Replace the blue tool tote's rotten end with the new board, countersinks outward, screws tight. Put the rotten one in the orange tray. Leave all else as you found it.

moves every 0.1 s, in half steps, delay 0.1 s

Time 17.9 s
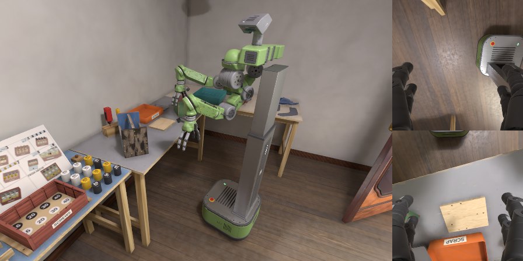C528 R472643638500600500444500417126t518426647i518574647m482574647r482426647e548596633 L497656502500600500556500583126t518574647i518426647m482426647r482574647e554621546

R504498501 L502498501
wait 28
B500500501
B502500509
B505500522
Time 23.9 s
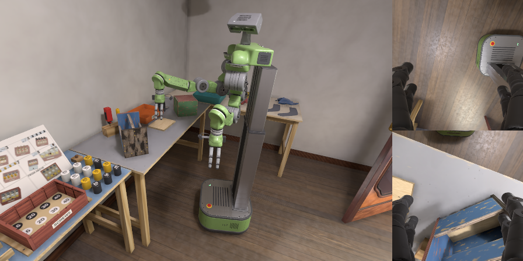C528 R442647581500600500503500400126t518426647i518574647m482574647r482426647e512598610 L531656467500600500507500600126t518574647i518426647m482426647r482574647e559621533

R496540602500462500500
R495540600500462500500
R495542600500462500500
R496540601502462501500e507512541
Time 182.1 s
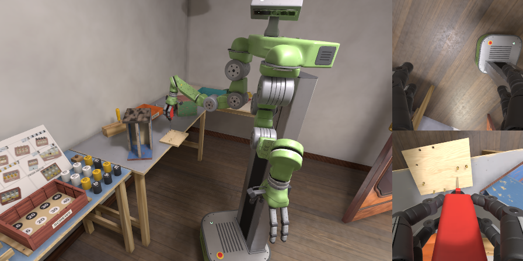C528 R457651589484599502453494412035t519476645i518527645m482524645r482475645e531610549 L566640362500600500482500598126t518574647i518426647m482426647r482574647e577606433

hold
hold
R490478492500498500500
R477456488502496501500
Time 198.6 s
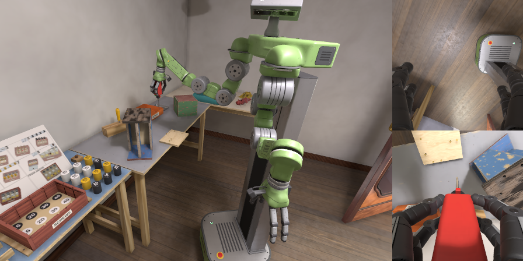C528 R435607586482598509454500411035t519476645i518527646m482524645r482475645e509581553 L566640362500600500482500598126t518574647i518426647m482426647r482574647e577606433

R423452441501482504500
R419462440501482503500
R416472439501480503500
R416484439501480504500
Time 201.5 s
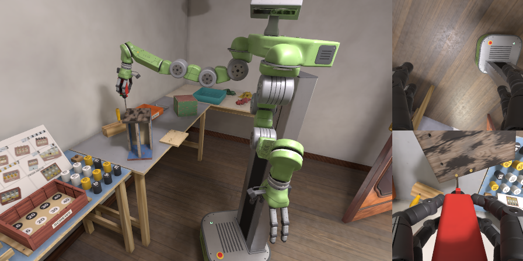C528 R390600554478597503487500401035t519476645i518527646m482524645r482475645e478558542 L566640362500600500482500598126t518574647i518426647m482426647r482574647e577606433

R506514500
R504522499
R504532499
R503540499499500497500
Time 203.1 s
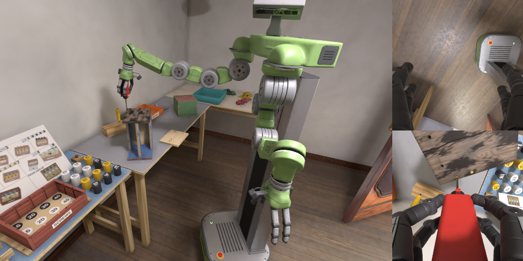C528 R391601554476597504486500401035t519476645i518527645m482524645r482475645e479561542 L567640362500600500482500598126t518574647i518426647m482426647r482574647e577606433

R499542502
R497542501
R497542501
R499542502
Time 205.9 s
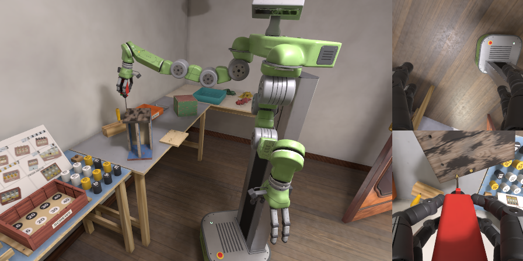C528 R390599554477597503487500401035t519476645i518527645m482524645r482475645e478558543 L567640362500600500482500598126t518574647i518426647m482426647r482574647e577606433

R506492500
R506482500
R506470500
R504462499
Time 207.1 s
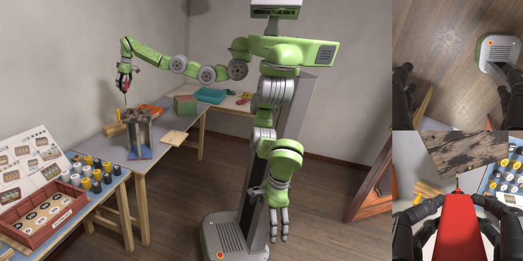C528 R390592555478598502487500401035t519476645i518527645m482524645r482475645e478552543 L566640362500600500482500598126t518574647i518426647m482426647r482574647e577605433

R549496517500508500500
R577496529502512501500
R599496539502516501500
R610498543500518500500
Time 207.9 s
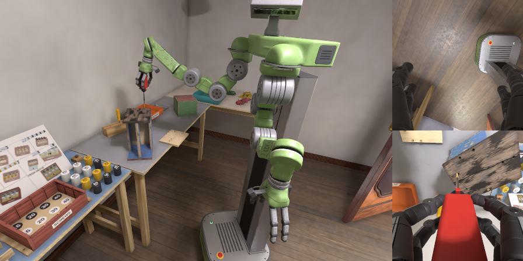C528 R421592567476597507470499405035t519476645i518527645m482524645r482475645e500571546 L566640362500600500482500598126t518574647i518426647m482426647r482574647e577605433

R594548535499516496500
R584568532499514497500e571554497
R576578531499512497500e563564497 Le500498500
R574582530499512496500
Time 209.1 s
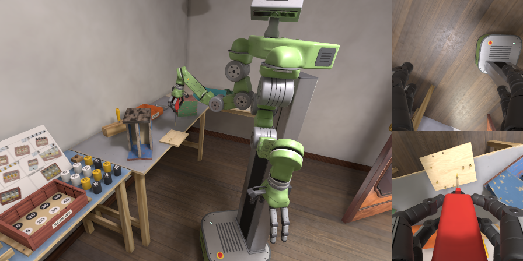C528 R469636587480597513444500417035t519476645i518527646m482524645r482475645e540609543 L566640362500600500482500598126t518574647i518426647m482426647r482574647e577605433

R562576524500510500500
R542572519501508498500
R523566512
R506546506500502500500
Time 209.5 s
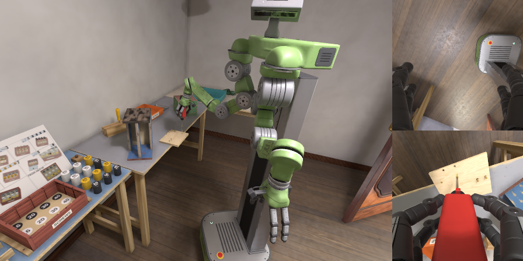C528 R481653592481597514439500421035t519476645i518527646m482524645r482475645e550618539 L566640362500600500482500598126t518574647i518426647m482426647r482574647e577605433

R501528503
R500510500
R503502499
hold
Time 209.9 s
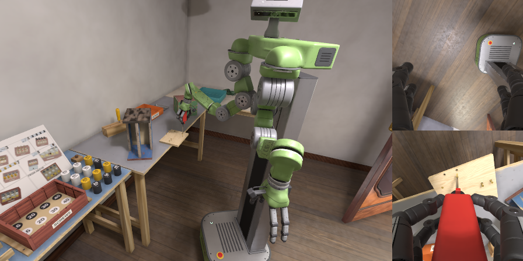C528 R481660593481597514438499421035t519476645i518527646m482524645r482475645e551621538 L566640362500600500482500598126t518574647i518426647m482426647r482574647e577605433

hold
hold
hold
R500498500
hold
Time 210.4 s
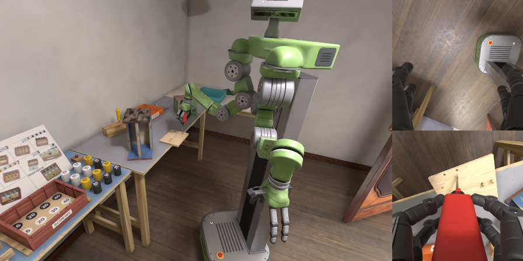C528 R481660593481597514438500421035t519476645i518527646m482524645r482475645e551621538 L566640362500600500482500598126t518574647i518426647m482426647r482574647e577605433

R500498500
hold
hold
R507500498
R510506495
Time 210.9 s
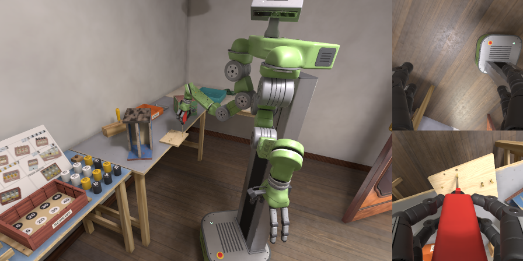C528 R481661593481597514438500421035t519476645i518527646m482524645r482475645e551621538 L566640362500600500482500598126t518574647i518426647m482426647r482574647e577605433

R510508495
R506506496
R503512499
R503518499
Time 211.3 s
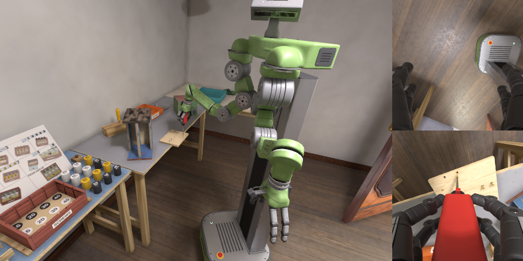C528 R482663593481597514438500421035t519476645i518527645m482524645r482475645e552621537 L566640362500600500482500598126t518574647i518426647m482426647r482574647e577605433

R503522499
R501520503498500499500
R494514517487500493500
R486504533475500487500
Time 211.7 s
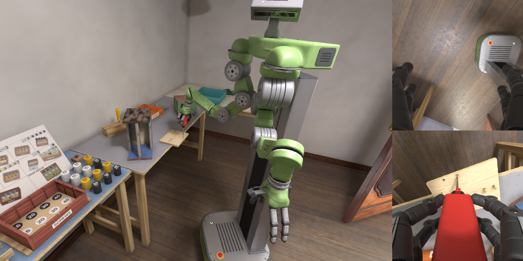C528 R482668593482598513438499421035t519476645i518527646m482524645r482475645e552623537 L566640362500600500482500598126t518574647i518426647m482426647r482574647e577605433

R480502544467500484500
R480506544465500484500
R481508542465500484500
R482506538467500484500
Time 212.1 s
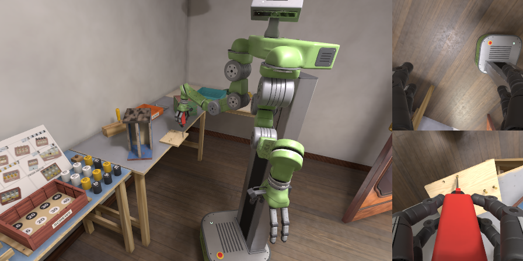C528 R479669600492599493438489423035t519476645i518527645m482524645r482475645e539617551 L566640362500600500482500598126t518574647i518426647m482426647r482574647e577605433

R491498525478500490500
R499488510
R504472495509500503500
R507456486522500510500
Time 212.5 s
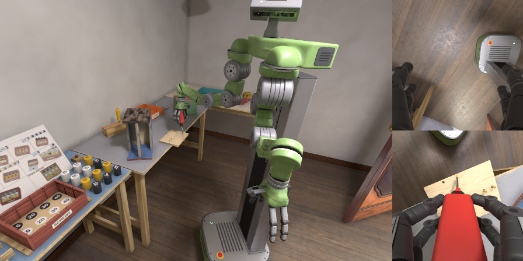C528 R476670605500597476436481425035t519476645i518527645m482524645r482475645e529610564 L566640363500600500482500598126t518574647i518426647m482426647r482574647e577605433

R513444475529500514500
R517436470531500515500
R518434468529500514500
R514442471524500511500
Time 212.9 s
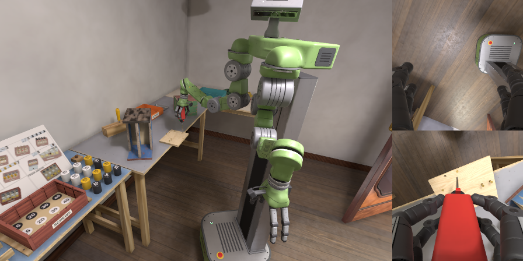C528 R478660602491599494438490423035t519476645i518527646m482524645r482475645e538614552 L566640362500600500482500598126t518574647i518426647m482426647r482574647e577605433

R509464482513500507500
hold
R502498501500500500500
hold
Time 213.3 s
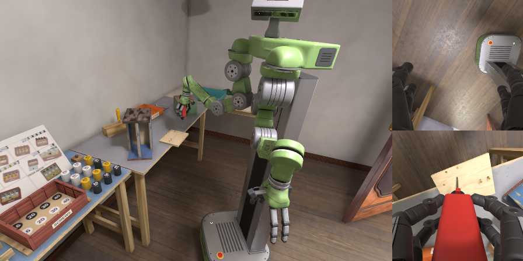C528 R480652598485599506438495422035t519476645i518527646m482524645r482475645e543615546 L566640362500600500482500598126t518574647i518426647m482426647r482574647e577605433

hold
hold
R489480490500498500500
R473462480502494501500
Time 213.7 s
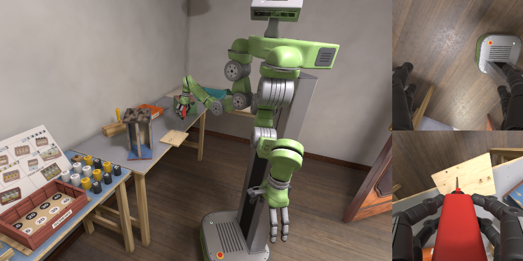C528 R480652598486599506438495422035t519476645i518527646m482524645r482475645e543615546 L566640362500600500482500598126t518574647i518426647m482426647r482574647e577605433

R456442470504490501500
R444430461503488503500
R437422457501488503500
R437420457501488503500
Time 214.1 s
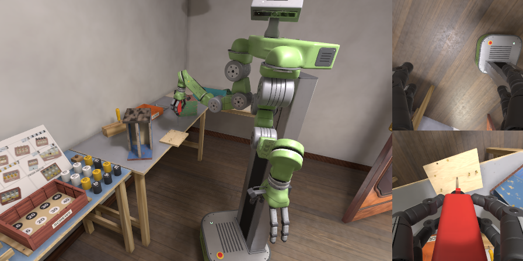C528 R469640591484598507444496417035t519476645i518527646m482524645r482475645e538610546 L566640362500600500482500598126t518574647i518426647m482426647r482574647e577605433

R437418457503488503500
R437420457503488503500
R437422457503486503500
R437422457503486503500
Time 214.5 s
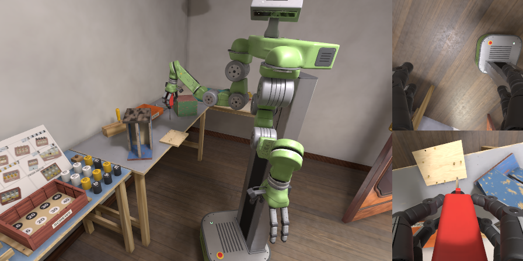C528 R455624582482598507451498413035t519476645i518527646m482524645r482475645e529600547 L566640362500600500482500598126t518574647i518426647m482426647r482574647e577605433

R435424456501486503500
R432426453501486503500
R428432451503486503500e444442491
R426438451503484503500
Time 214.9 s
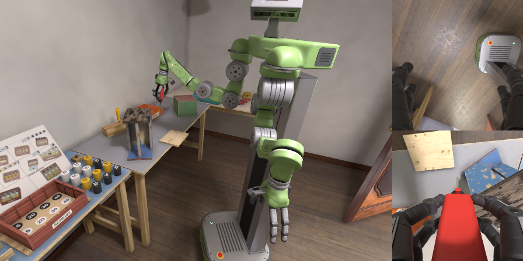C528 R441609573481598507460499408035t519476645i518527646m482524645r482475645e517588547 L566640362500600500482500598126t518574647i518426647m482426647r482574647e577605433

R422444449501484503500e443442488 Le500502500
R421452449501484504500e439448487 Le500506500
R414460449501482504500e433458485
R412472448501482504500e429466484
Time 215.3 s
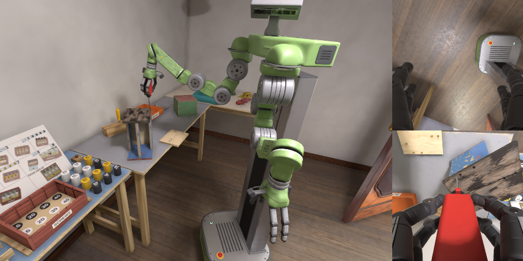C528 R423599562479598506471500404035t519476645i518527646m482524645r482475645e504576544 L566640362500600500482500598126t518574647i518426647m482426647r482574647e577606433

R410482447501482504500e430468482
R410492447501482504500e433468481
R414496451501482504500e436466482
R422498456499484504500
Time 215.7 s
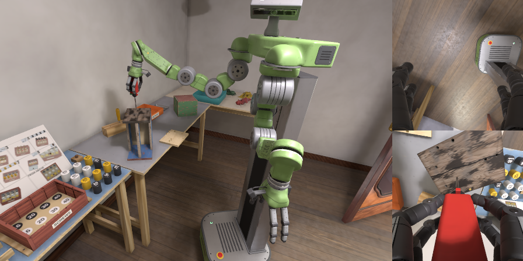C528 R404596551479598503484500401035t519476645i518527646m482524645r482475645e489567541 L566640362500600500482500598126t518574647i518426647m482426647r482574647e577606433

R439504464499488504500
R456510474501490504500
R479516488
R494516498
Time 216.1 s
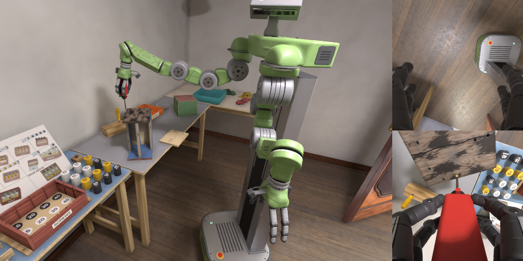C528 R392598544479598502493500400035t519476645i518527646m482524645r482475645e480559538 L566640362500600500482500598126t518574647i518426647m482426647r482574647e577606433

hold
R504502501
hold
hold
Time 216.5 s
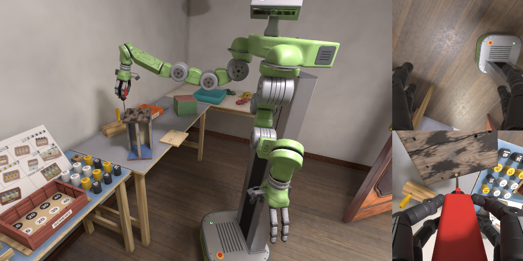C528 R391600544477597502493500400035t519476645i518527646m482524645r482475645e479561537 L566640362500600500482500598126t518574647i518426647m482426647r482574647e577606433

hold
hold
R506494500
hold
hold
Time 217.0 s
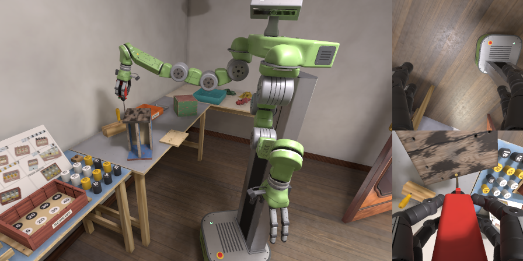C528 R391600544477597502493500400035t519476645i518527646m482524645r482475645e480562537 L566640362500600500482500598126t518574647i518426647m482426647r482574647e577606433

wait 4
R508498501
R512500502
R512506502
R508512501
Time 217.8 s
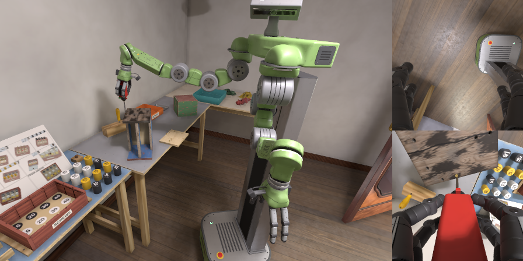C528 R392601544477597502493500400035t519476645i518527646m482524645r482475645e480563537 L566640362500600500482500598126t518574647i518426647m482426647r482574647e577606433

R506520500
R504528499
R502538501
R500544500
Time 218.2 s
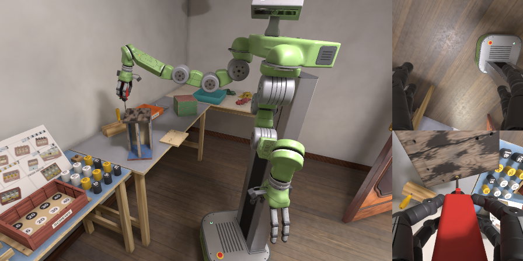C528 R393602544476597502493500400035t519476645i518527645m482524645r482475645e481565537 L567640362500600500482500598126t518574647i518426647m482426647r482574647e577606433

hold
hold
hold
R499544502
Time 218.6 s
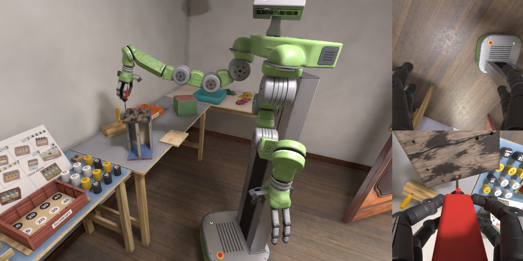C528 R393602544475597502492500400035t519476645i518527645m482524645r482475645e481566537 L567640362500600500482500598126t518574647i518426647m482426647r482574647e577606433

R499544502
R499544502
hold
R497544501
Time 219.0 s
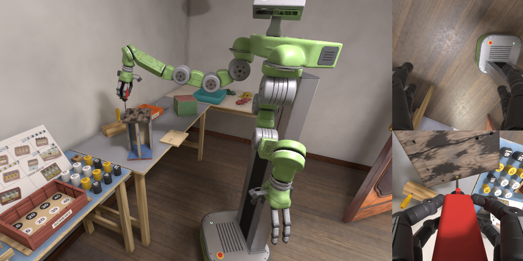C528 R393602544475597503492501400035t519476645i518527645m482524645r482475645e481566537 L567640362500600500482500598126t518574647i518426647m482426647r482574647e577606433

hold
hold
R499544502
hold
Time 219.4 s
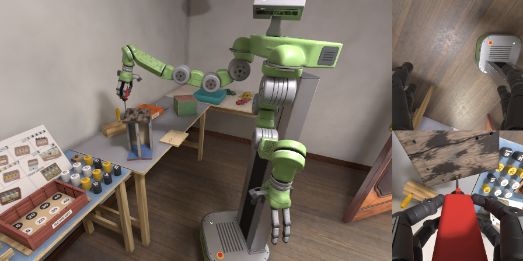C528 R393601544475597503492501400035t519476645i518527645m482524645r482475645e481565537 L567640362500600500482500598126t518574647i518426647m482426647r482574647e577606433

hold
R497544503
hold
hold
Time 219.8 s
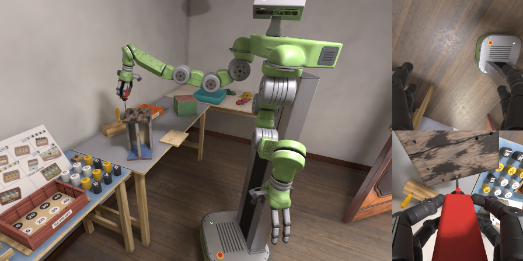C528 R393601544475597503492501400035t519476645i518527645m482524645r482475645e481565537 L567640362500600500482500598126t518574647i518426647m482426647r482574647e577606433

R499544502
hold
hold
hold
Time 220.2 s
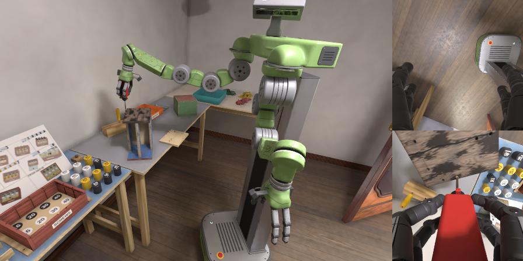C528 R393601544475597502492501400035t519476645i518527645m482524645r482475645e481565537 L567640362500600500482500598126t518574647i518426647m482426647r482574647e577606433

R497546501
R497544501
hold
hold
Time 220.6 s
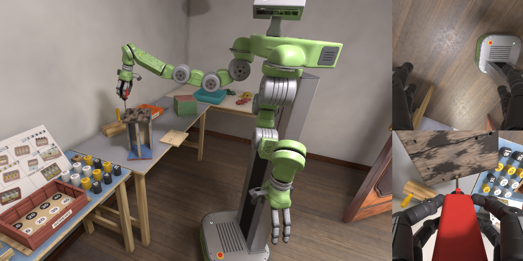C528 R393600544475597503492501400035t519476645i518527645m482524645r482475645e480565537 L567640362500600500482500598126t518574647i518426647m482426647r482574647e577606433

hold
R499546504
R497546503
R497546501
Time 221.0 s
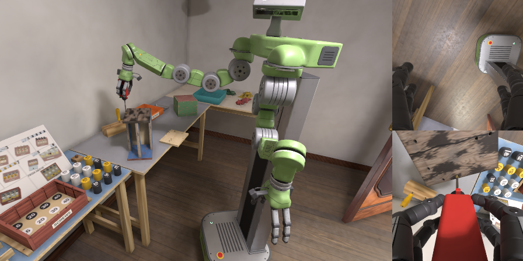C528 R393600544475597503493501400035t519476645i518527645m482524645r482475645e480564537 L567640362500600500482500598126t518574647i518426647m482426647r482574647e577606433

hold
R499546502
hold
hold
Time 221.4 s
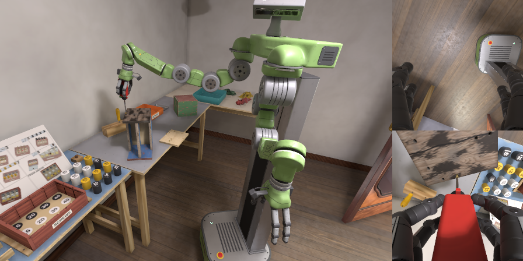C528 R393599544475597502493501400035t519476645i518527645m482524645r482475645e480564537 L567640362500600500482500598126t518574647i518426647m482426647r482574647e577606433

hold
R499546504
hold
hold
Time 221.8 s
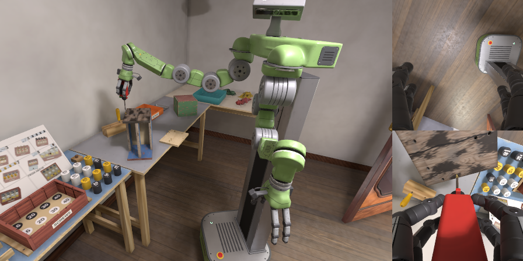C528 R393599544474597502493500400035t519476645i518527645m482524645r482475645e481564537 L567640362500600500482500598126t518574647i518426647m482426647r482574647e577606433

R499534504
R499522504
R499512504
R501504503
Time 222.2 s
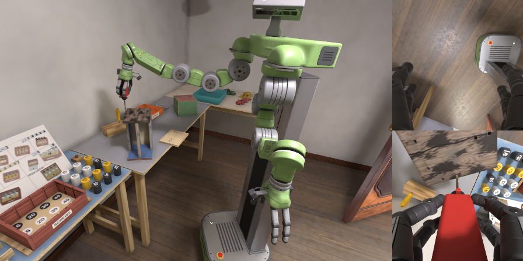C528 R393599544475597502493500400035t519476645i518527645m482524645r482475645e480564537 L567640362500600500482500598126t518574647i518426647m482426647r482574647e577606433

R503498503
R504494501
R506484500
R507472498
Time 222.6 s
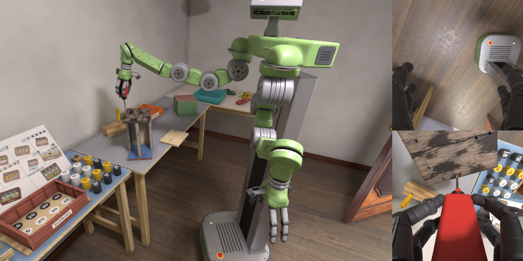C528 R392599544477597501493500400035t519476645i518527645m482524645r482475645e480562538 L566640362500600500482500598126t518574647i518426647m482426647r482574647e577606433

R504462499
R504464499
R504476499
hold
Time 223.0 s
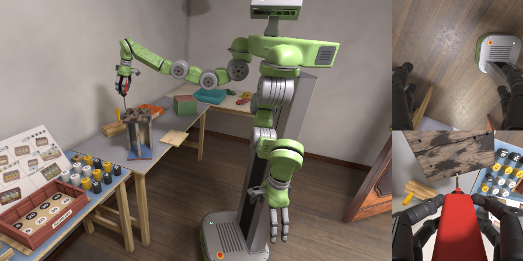C528 R392593544477597502493500400035t519476645i518527645m482524645r482475645e480558538 L566640362500600500482500598126t518574647i518426647m482426647r482574647e577605433

hold
hold
R504496499
hold
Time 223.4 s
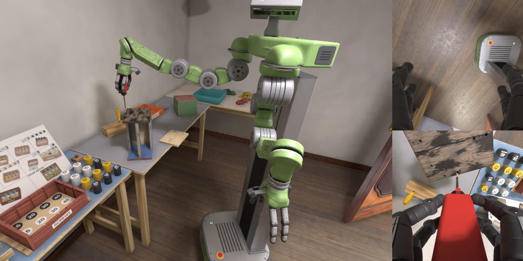C528 R392592544477597502493500400035t519476645i518527646m482524645r482475645e480557538 L566640362500600500482500598126t518574647i518426647m482426647r482574647e577605433

R516496508500502500500
R536496519500506500500
R560498534500512500500
R583498548500518500500
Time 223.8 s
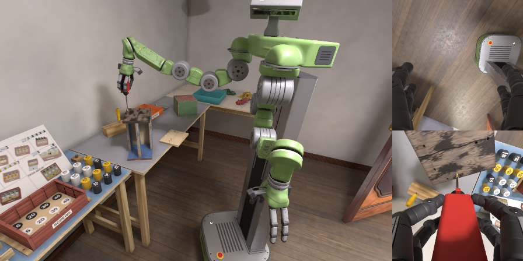C528 R396592547477597502490500400035t519476645i518527646m482524645r482475645e481559538 L566640362500600500482500598126t518574647i518426647m482426647r482574647e577605433

R596498557500520500500
R600498560499520497500
R598498558499522496500
R595498557501522496500
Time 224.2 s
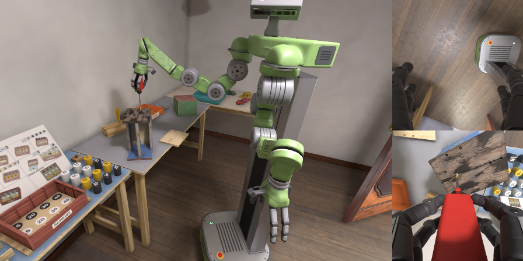C528 R415592559476597505476499403035t519476645i518527645m482524645r482475645e494570543 L566640362500600500482500598126t518574647i518426647m482426647r482574647e577605433

R595508557501520496500
R593520556499520496500e570516512
R589538555499520496500e569526509
R582554550501518498500e561548507 Le500498500
